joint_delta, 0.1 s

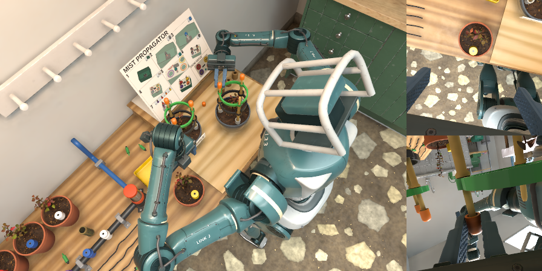R joints 75 42 -80 78 -18 89 -93, 423 -93 302, -56 82 -12, -82 -57 -1, 18. L joints 134 69 -89 123 129 -115 63, 277 281 423, 0 0 -100, 0 -100 0, 110. Torso joints 427. Base. Camera -17 431 1258, 33 -29 -90, -77 -64 -7

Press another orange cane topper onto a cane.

R502499495499484499506482 L500497500496500499499500 T498
